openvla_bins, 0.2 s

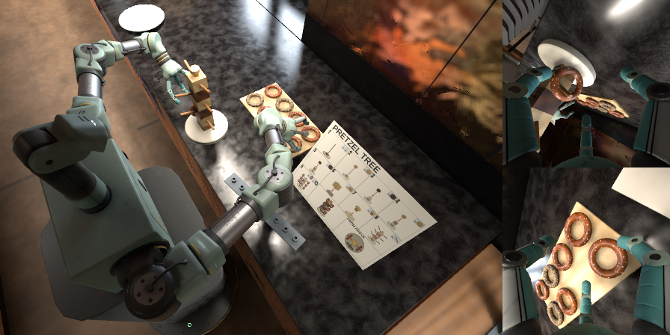R 180 -135 1118, 53 7 85, -64 69 34, 104, tips 0 -60 147, 52 30 147, -52 30 147. L -281 -328 1220, 52 75 41, -28 -30 91, 113, tips 0 64 147, 56 -32 147, -56 -32 147. Base. Camera 1888, 1 -50 -87

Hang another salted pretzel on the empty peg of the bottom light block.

130 131 138 128 128 128 188 128 128 128 128 128 128 128 128 128 128 128 128 128 128 128 201 128 128 128 128 128 128 128 128 128 128 128 128
